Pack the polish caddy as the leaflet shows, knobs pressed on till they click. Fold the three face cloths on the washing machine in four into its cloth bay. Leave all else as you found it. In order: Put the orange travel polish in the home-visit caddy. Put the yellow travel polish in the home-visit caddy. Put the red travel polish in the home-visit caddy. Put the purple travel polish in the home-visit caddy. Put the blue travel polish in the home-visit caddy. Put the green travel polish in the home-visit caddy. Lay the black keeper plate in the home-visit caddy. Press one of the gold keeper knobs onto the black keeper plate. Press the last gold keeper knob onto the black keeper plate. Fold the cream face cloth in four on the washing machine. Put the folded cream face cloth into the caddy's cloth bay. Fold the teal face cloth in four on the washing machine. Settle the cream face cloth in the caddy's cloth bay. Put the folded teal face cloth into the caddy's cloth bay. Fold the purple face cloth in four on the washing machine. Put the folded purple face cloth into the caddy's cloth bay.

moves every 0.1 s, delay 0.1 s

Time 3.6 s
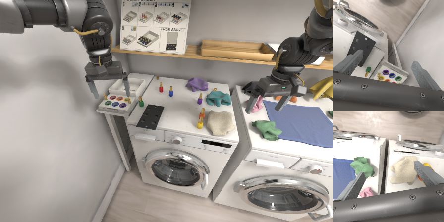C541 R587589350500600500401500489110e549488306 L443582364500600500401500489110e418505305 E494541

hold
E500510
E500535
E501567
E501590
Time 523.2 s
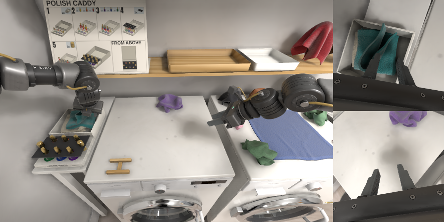C541 R544609356444573539557500582040e634544298 L399621379460584536592537516037e393533314 E497541

L507490494500502494500
hold
hold
hold
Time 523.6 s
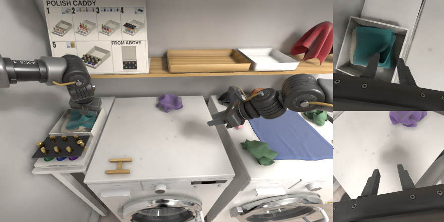C541 R544609356444573539557500582040e634544298 L402617377468587538595529514040e388530311 E497541

hold
hold
hold
hold
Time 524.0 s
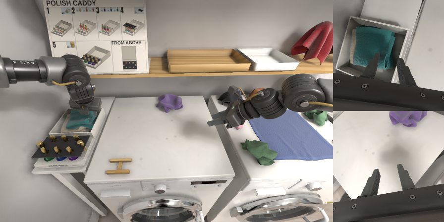C541 R544609356444573539557500582040e634544298 L402617377468587537595529514040e388530310 E497541

R487503510501507501500 L501499499
R474506520502514502500 L504499499500501499500
R466508526502517502500 L507498499501502498500
R467507526502517501503 L509498498501503498500
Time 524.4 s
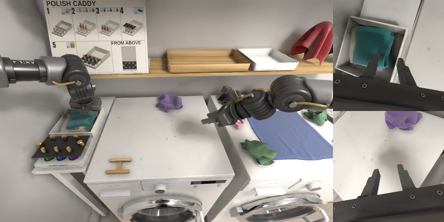C541 R537610361448572546566500575040e630544303 L403616376469587538595529513040e388530311 E497541

R469507525502517501500 L514496496502504497500
R472507523502516501500 L519495495503505497497
R473507522502516502500 L523494495504506496500e497493496
R474508521502515501500 L525494495504507495497
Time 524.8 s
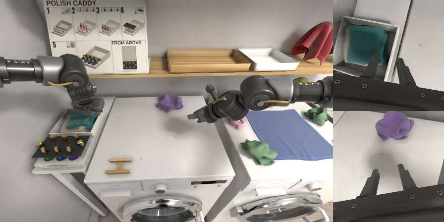C541 R525613371459570558581500558043e615545316 L409615375474587542597525508037e387529309 E497541

R476508521502513501500 L527494494504507495500
R477508520502512501500 L529493493504508494500
R480508518501511501503e462501516 L530493493504508494500
R481508517501511500500 L532492493504509494500
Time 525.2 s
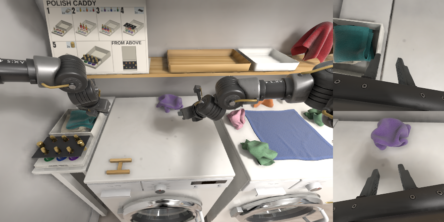C541 R516617379469568566591500542043e599546325 L420613373485586549598517499036e385527308 E497541

R483508517501510500500 L532492492505509494497
R484509516501509500500 L532492492505509494500
R485509516501508500500 L532492492505509494500
R486509515501508500500 L531492492504508494500
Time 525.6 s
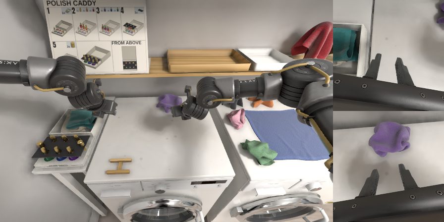C541 R509620386478567570595500530046e584548330 L433610370498583556599510488033e384527307 E497541

R486509514501507500500 L529493493504507494500
R486509513501507500503 L526494493504507495497e500499500
R487510513501507500500 L524494494503507495500
R489510513501506500500 L521494495503506496500
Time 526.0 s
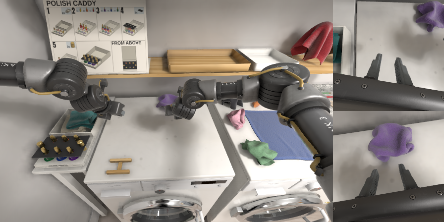C541 R503625392486566573598500519049e570552333 L445607367511579560597503478030e384527307 E497541

R490510512500505500500 L518495495502505497500
R491510511500504500500 L514497496502504497500
R492510511500504500500 L510498498
R494510510501503500500 L505499498501502499500
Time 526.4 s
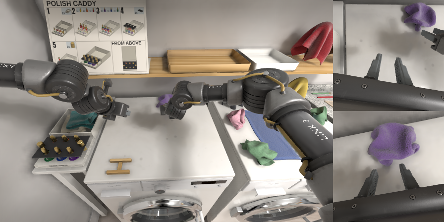C541 R499628397490566574599500514049e564555333 L451605365517577562596500473030e384527307 E497541

R496506506 L503499499
hold
hold
hold
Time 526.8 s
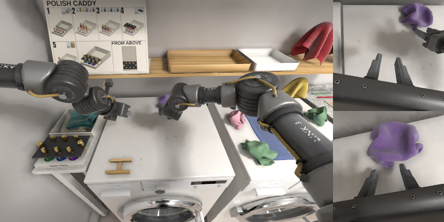C541 R498631399491566575599500512049e560558333 L452605365518576562596500471030e384528307 E497541

hold
R500502503
R499505506
R499510510
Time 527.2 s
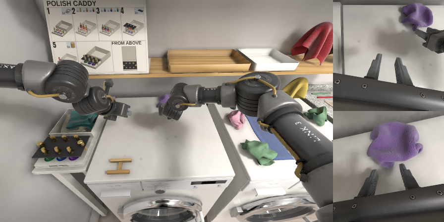C541 R498631399491566575599500512049e560558333 L452605365518576562596500471030e384528307 E497541

R499513513
R499514515
R498514515
R498511511
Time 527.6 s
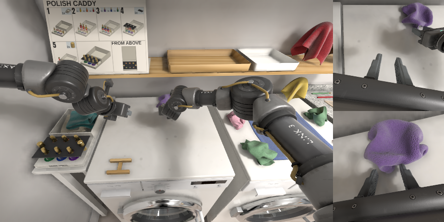C541 R497636405492566575599500511049e557561333 L452605365518576562596500471030e384528307 E497541

R499508508
hold
R500501501
hold
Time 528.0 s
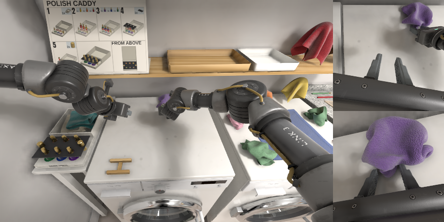C541 R497639408491566575599500512049e555564332 L452605365518576562596500471030e384528307 E497541

R500500500500500500491
hold
hold
hold
hold
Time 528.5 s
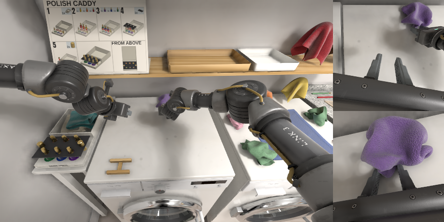C541 R497639408491566575599500512040e555564332 L452605365518576562596500471030e384528307 E497541

hold
R500500499500500500490
hold
R500500500
hold
R500500500500500500490
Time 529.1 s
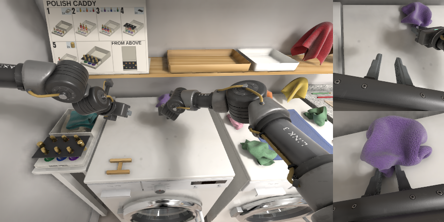C541 R497639407491566575599500511030e555564332 L452605365518576562596500471030e384528307 E497541

hold
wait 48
R500499500500500500490
hold
hold
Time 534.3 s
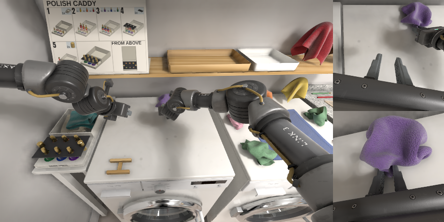C541 R497639408492566575599500511020e555564332 L452605365518576562596500471030e384528307 E497541

hold
hold
hold
R500500500500500500495
R500500500500500500495
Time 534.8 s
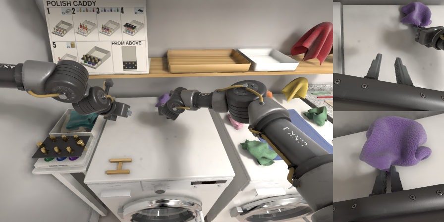C541 R497639408492566575599500511007e555564332 L452605365518576562596500471030e384528307 E497541

hold
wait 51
R502497493
R504493487499499500500
R507490484499498500500
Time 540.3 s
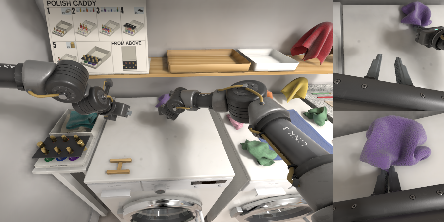C541 R497639407492566575599500511006e556564332 L452605365518576562596500471030e384528307 E497541

R509489484499498500500
R509489482498497500500e518485501
R509488482497497500500
R510487482497497499500
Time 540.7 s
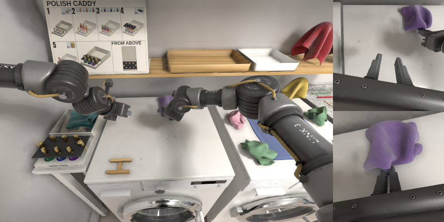C541 R500635400489567573599500514006e562560333 L452605365518576562596500471030e384528307 E497541

R510488481497497499500
R512485480497496499500
R514485478496496499500
R517483476495495499500
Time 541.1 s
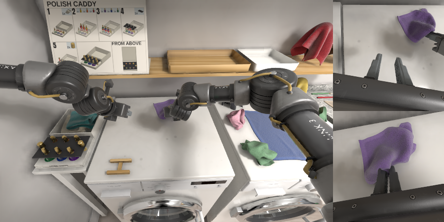C541 R504630393487570570598500519006e570554333 L452606365518576562596500471030e384528307 E497541

R519482475494495499500
R521480473493494498500
R522480472492494498500
R521479473491494498500
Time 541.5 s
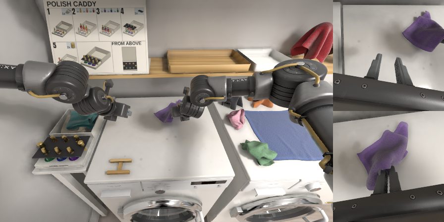C541 R511623383483575564597500526006e580547331 L452605365518576562596500471030e384528307 E497541

R521478474491494497500 L501499500
R521477475491494497500e522475488 L508498500502502499500
R520476476492494497500e521475487 L517497500504504498500
R518476479492494497500e519477487 L522497499505506498500
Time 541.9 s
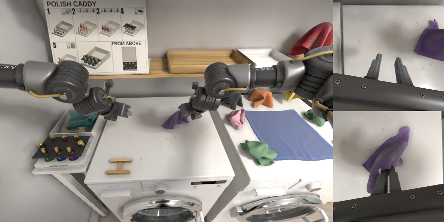C541 R520614372481582553594500533006e591538327 L453605365519576562596500471030e384528307 E497541

R515476482492494497500e516479488 L523496500505507498500
R513475485492494497500e512479489 L522497500505507498500
R511473487493495497500 L521497499505507498500
R510471489493495497500 L521497499505506498500
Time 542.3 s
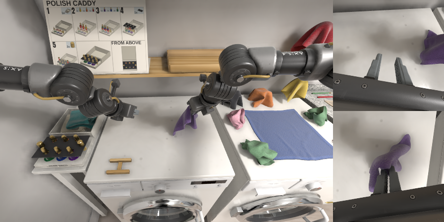C541 R526604365481588543591500541006e597529322 L461603365527571565593500462030e386530309 E497541

R510470489493495497500 L520497498505506498500
R509468490493495497500e501470486 L520496499505507497500
R509467490493495496500e499466484 L519497499505507497500
R508467490493495496500e497466483 L518497499505507497500
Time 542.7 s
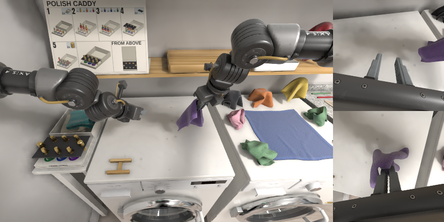C541 R531593361482592534589500546006e599520317 L469602365534566567589500454030e387533311 E497541

R508467490494495496500e495467483 L518497498505507497500
R508468492494496497500e494470484 L518497498505507497500
R507470493494496497500e492472485 L517496498505507497500
R506472493495496497500e491474485 L517497497504507496500
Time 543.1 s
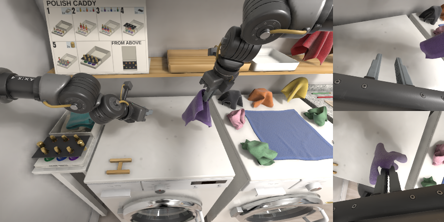C541 R534579357485596525585500552006e598507310 L477601365543560568584500446030e387537312 E497541

R505474494496496497500e491477486 L516497498504507496500
R504477495496497497500e491482489 L515497498505507496500
R503480496497497498500e490483490 L515497497505507496500
R502483497497497498500e491484490 L516497497505507496500
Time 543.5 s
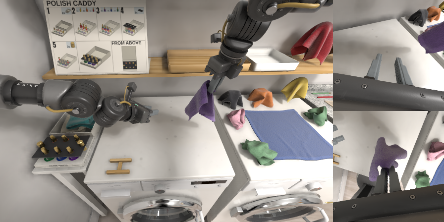C541 R536569355488598518583500556006e595498305 L483600364552553567579500438030e386542312 E497541

R501485497e491485490 L516496497505507495500
R501486497498498499500 L515497497504507495500
R501487497498498499500 L514497497504507495500
R501488498499498499500 L514497496505508495500
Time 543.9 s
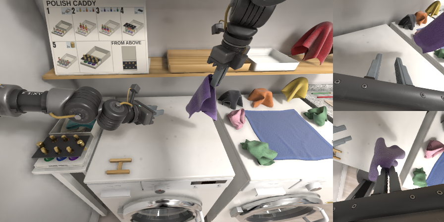C541 R537562354489598515581500558006e592492301 L489599363561546564573500431030e384549312 E497541

R501489499499498499500 L513497496505508495500e497516500
R501490498499498499500 L512496496505508495500e497514500
R501491498499498499500 L512496496505507494500
R500494498 L512497496504507494500
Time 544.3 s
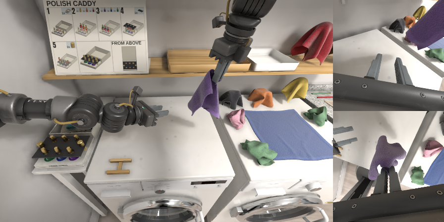C541 R537558353490599513580500561006e590490300 L495598361571538560565500424030e383555312 E497541

R500495500499499499490 L511497496504507495500
L507497497503505497500
hold
hold
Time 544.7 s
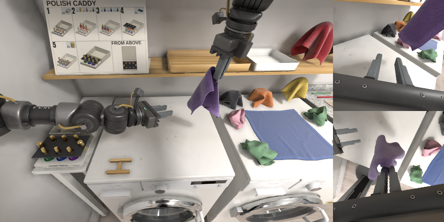C541 R537556353491599511579500561006e588488299 L499596360578530555558500419030e383560312 E497541

L500500500
hold
hold
hold
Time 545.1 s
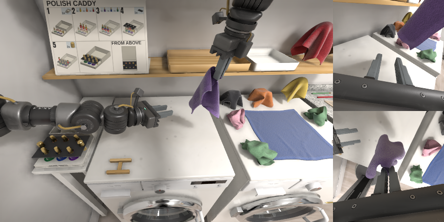C541 R537556353491599511579500561005e588488299 L499596360578529555558500418030e383560312 E497541

hold
hold
hold
hold
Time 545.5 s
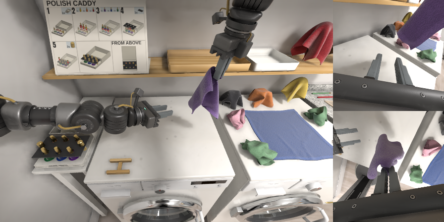C541 R537556353491599511579500561005e588488299 L499596360578529555558500418030e383560312 E497541

hold
hold
hold
hold
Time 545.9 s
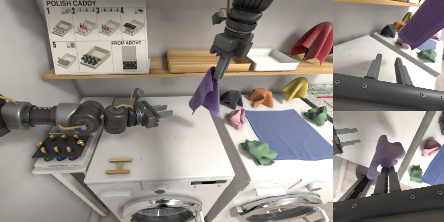C541 R537556353491599511579500561005e588488299 L499596360578529555558500418030e383560312 E497541

hold
hold
hold
hold
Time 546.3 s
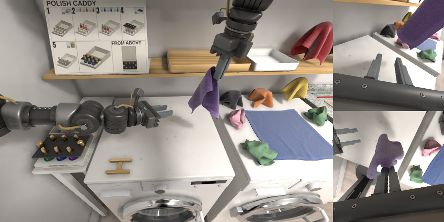C541 R537556353491599511579500561005e588488299 L499596360578529555558500418030e383560312 E497541

hold
hold
hold
hold
